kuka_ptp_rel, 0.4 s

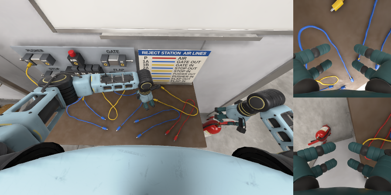R joints -38 51 25 131 55 -96 -55, 288 -387 131, 0 0 -100, 29 96 0, 20, tips 19 -18 109, 19 18 109, -19 18 109, -19 -18 109. L joints 62 19 -92 93 63 -81 106, 403 16 79, -1 0 -100, -87 -49 0, 39, tips 19 28 112, 19 -28 113, -19 -28 114, -19 28 113. Torso joints 835. Base. Head 1 62. Camera 117 0 676, 47 1 -88, 2 -100 0

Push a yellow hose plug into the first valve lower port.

R: PTP_REL {A1 0.00, A2 -0.01, A3 -0.12, A4 -0.03, A5 -0.09, A6 0.10, A7 0.02}
R: GRIP(20.4)
L: PTP_REL {A1 2.22, A2 -10.35, A3 -3.28, A4 -16.69, A5 4.27, A6 4.76, A7 -39.10}
L: GRIP(24.9)
L: SET_thumb({thumb_x -0.1, thumb_y -5.0, thumb_z -1.3})
L: SET_index({index_x 0.0, index_y 5.2, index_z -2.1})
L: SET_middle({middle_x 0.0, middle_y 5.1, middle_z -2.2})
L: SET_ring({ring_x 0.0, ring_y -4.8, ring_z -2.1})
